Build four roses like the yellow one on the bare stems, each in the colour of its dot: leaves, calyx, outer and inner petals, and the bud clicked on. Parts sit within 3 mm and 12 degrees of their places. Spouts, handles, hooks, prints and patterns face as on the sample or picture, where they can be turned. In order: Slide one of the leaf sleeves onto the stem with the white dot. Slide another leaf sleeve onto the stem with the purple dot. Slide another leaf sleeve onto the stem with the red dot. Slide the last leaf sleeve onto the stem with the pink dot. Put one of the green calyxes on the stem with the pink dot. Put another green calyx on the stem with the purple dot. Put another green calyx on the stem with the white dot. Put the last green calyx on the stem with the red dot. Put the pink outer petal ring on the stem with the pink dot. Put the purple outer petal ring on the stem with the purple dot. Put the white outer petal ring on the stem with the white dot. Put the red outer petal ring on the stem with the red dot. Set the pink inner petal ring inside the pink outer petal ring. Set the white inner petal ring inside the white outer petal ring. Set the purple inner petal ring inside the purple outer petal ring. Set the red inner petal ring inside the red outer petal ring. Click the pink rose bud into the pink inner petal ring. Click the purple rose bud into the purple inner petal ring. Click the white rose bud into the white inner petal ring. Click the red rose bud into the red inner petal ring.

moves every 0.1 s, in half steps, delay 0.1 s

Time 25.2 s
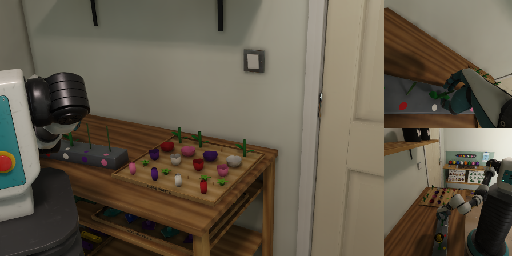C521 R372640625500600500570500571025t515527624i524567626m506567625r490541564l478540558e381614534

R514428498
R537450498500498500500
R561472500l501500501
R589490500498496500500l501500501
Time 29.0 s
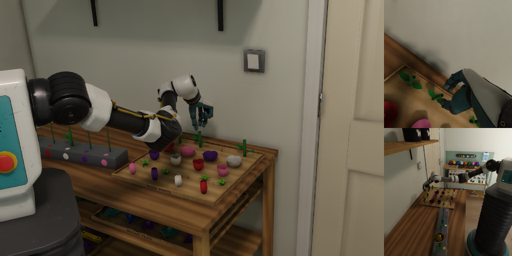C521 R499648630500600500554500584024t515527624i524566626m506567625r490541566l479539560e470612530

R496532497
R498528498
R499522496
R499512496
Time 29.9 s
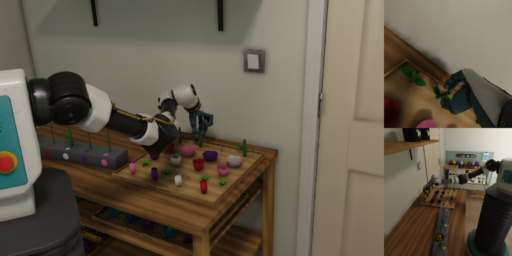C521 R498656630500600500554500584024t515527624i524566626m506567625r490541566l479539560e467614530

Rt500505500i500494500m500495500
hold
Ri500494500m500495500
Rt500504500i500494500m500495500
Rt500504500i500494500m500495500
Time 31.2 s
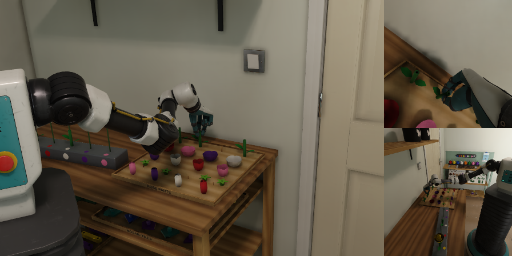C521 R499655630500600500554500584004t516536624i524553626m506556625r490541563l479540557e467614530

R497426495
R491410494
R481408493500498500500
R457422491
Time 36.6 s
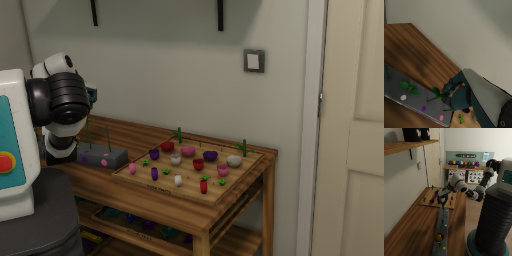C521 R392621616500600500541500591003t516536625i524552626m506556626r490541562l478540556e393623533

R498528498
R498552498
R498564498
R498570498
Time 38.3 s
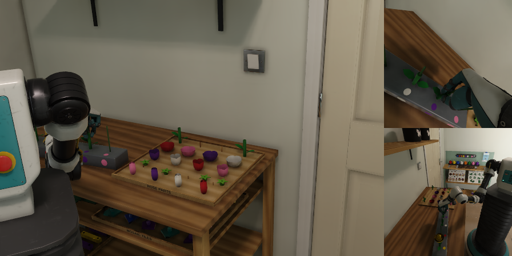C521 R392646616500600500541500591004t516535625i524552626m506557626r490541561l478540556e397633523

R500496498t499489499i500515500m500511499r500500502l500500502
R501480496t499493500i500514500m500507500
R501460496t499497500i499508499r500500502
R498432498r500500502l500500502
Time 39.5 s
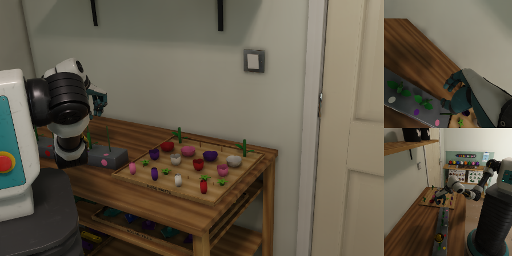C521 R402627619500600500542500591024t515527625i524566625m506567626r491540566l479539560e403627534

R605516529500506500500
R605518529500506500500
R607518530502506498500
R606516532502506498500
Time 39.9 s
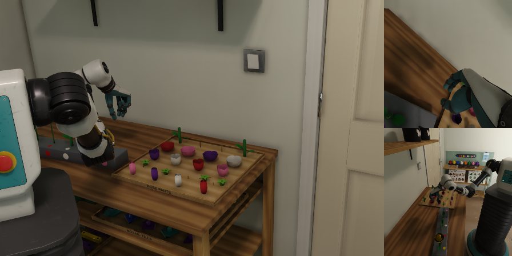C521 R423631626500600499545501589024t515527625i524566625m506567626r491540566l479539560e421626538

R606516532502506500500
R606516532500506500500
R607516530500506500500
R604516531502506498500
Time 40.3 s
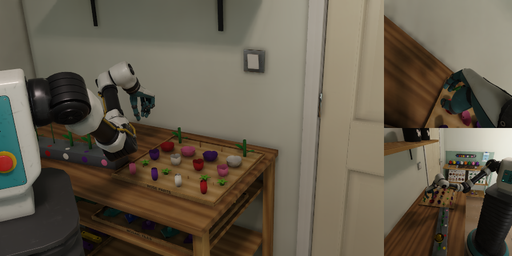C521 R446636633500600499549501587024t515527625i524566625m506567626r491540566l479539560e438622539

R602516531502506498500
R599516528
R591516525500504500500
R570524518
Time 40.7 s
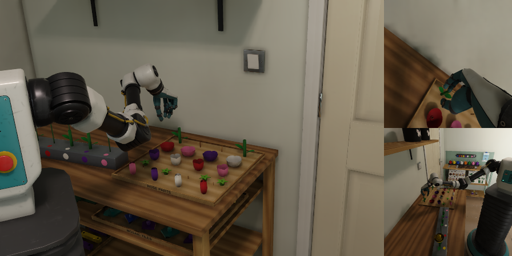C521 R467640640500600499552501585024t515527625i524566625m506567626r491540566l479539560e447615542

R545530511502502498500
R519528505
R508518501
R500508498
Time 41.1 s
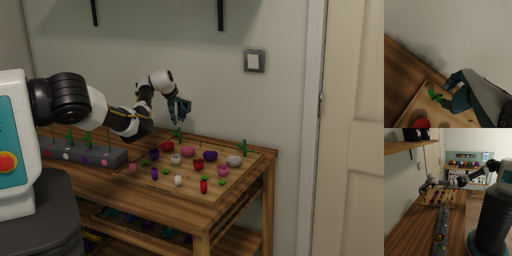C521 R478646643500600500553500585024t515527625i524566625m506567626r491540566l479539560e449611544

hold
hold
hold
hold
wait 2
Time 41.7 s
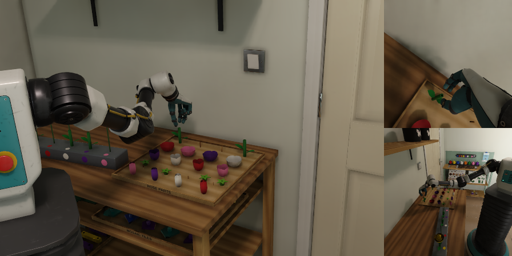C521 R478648643500600500553500585024t515527625i524566625m506567626r491540566l479539560e448611544

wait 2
R497508495
R497522495
R497532495
R498530498
R499522496
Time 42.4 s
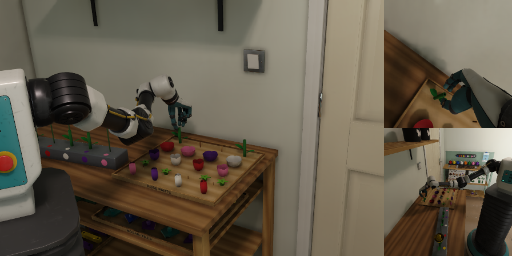C521 R478652643500600500553500585024t515527625i524566625m506567626r491540566l479539560e448612544

R499510496
R499502496
hold
hold
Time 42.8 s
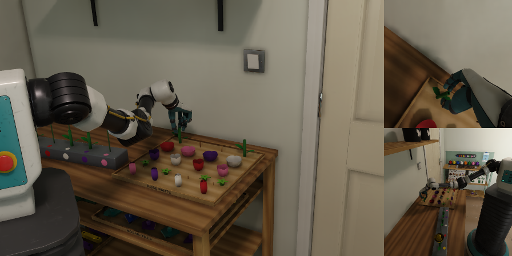C521 R478656643500600500553500585024t515527625i524566625m506567626r491540566l479539560e447613543

hold
Rt500506500i500495500m500494499
hold
Ri500495500m500494500
Rt500505500i500495500m500495500
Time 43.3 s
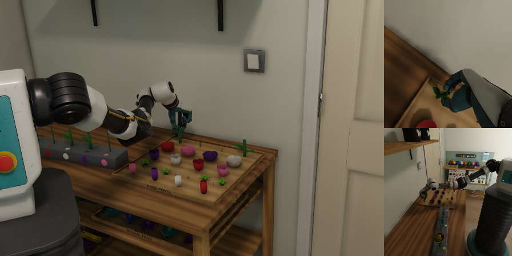C521 R478656643500600500553500585015t515532625i524562625m506562625r491540566l479539560e447613543

Rt500505500i500495500m500495500
Rt500505500i500495500m500495500
Ri500495500m500497500
Rt500500499i500495500m500500499
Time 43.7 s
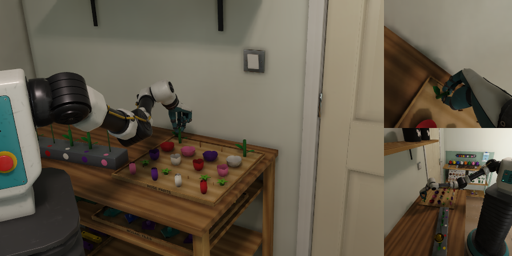C521 R478656643500600500553500585006t515536625i524557625m507557626r491540566l479539560e447613543

Ri500494500
Rt500506498i499499499m500496499
Rt500508498r500500498l500500498
Rr500500497
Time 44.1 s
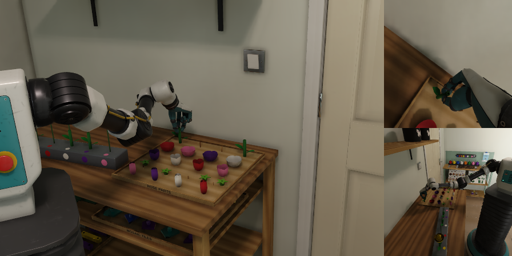C521 R478656643500600500553500585004t515536624i524553626m507557625r491540566l479539560e447613543

R499486496t500506499l500500497
R499472496i500498499r500500497
R496450497l500500498
R494432497
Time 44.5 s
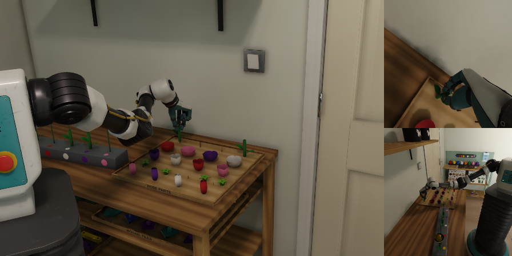C521 R478653643500600500553500585004t515537625i524555625m507557626r491540562l479539556e448613543

R478424496m499496498r499501499l500501499
R457436493
R426450492
R404460490500498500500
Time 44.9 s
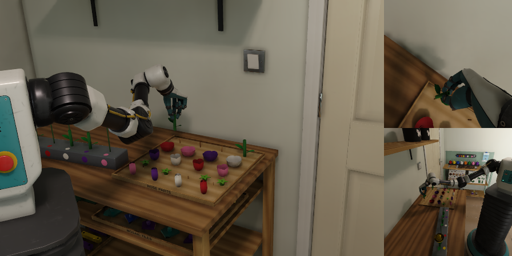C521 R472640643500600500553500585003t515537625i524555625m506557626r490541561l478540555e448612544

R388460490500496500500
R384462489
R386462489498496502500
R384462489498496502500
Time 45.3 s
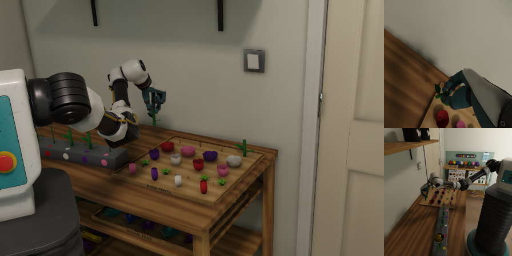C521 R447632641500600500551500586003t515537625i524555625m506557626r490541561l478540555e434616545

R386462489500496500500
R387464487500496500500
R384462489500494500500
R386462489500494500500
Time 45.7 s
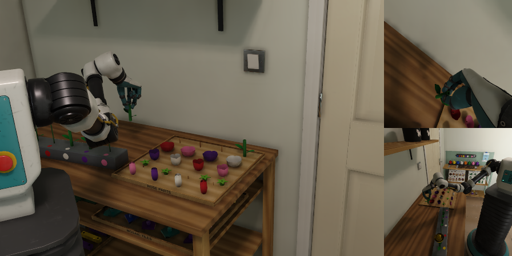C521 R427626639500600500549500587003t515537625i524555625m506557626r490541561l478540555e421615547

R384462489500494500500
R386464489
R384464489500496500500
R386464489500496500500
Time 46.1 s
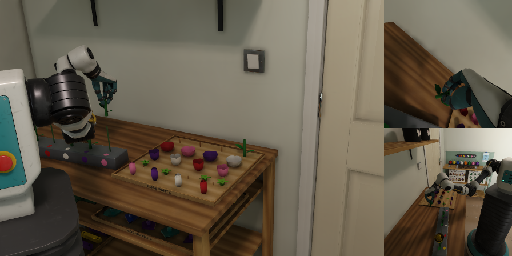C521 R401619637500600500546500589003t515537625i524555625m506557626r490541561l478540555e400610547

R384466489500494500500
R384470489
R382476489500496502500
R380482488500496502500
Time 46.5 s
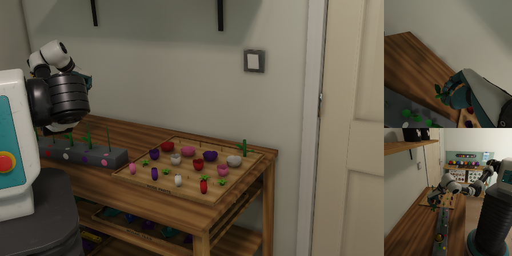C521 R381613636501600500543500590003t515537625i524555625m506557626r490541561l478540555e389604546

R386486489500496500500
R394488489502496500500
R414496490
R435510491t498505498
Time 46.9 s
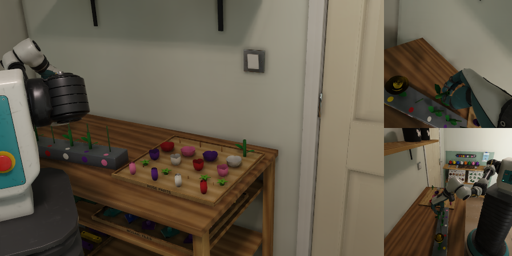C521 R359611634500600500541500591003t515537625i524555625m506557626r490541561l478540555e377595543

R456520495
R478522496
R492514497
hold
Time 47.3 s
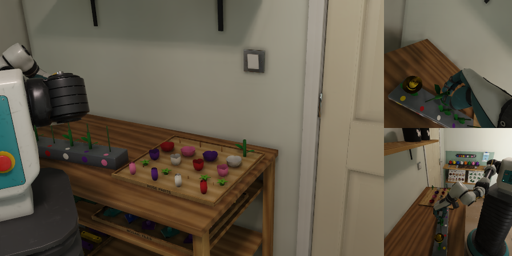C521 R351615634500600500541500591003t514537624i524555625m506557626r490541561l478540555e373592541

R499498496
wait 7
Rt500505499
hold
hold
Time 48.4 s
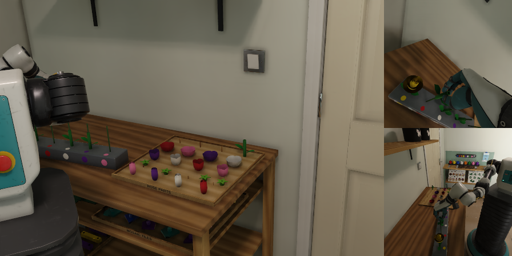C521 R351616633500600500541500591003t514537624i524555625m506557626r490541561l478540555e373592541

R502498498
R504500499
R504504499
R502506498
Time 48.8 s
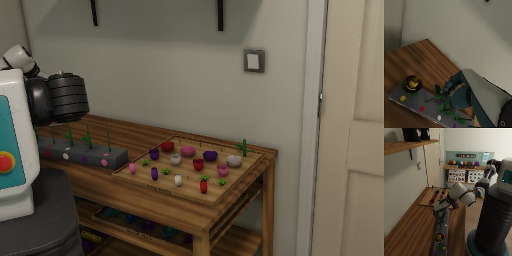C521 R351616634500600500541500591003t515537625i524555625m506557626r490541561l478540555e373593541

R500508498
R500506498
R499506496
R499506496
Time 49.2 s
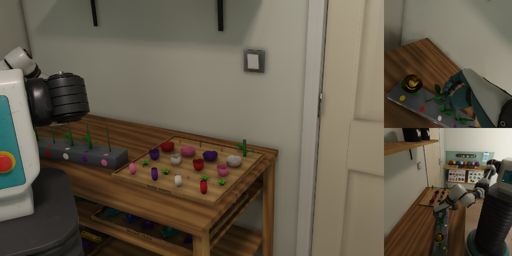C521 R352619634500600500541500591003t515537625i524555625m506557626r490541561l478540555e374594541

R499508496
R498496498
hold
hold
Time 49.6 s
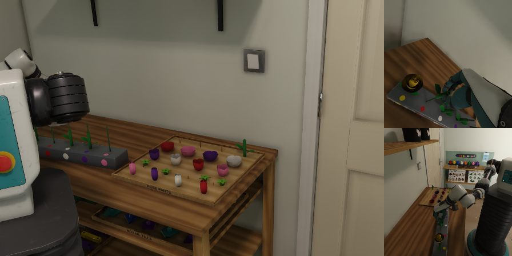C521 R352619634500600500541500591003t514537625i524555625m506556625r490541561l478540555e374594541

hold
hold
hold
R499490496
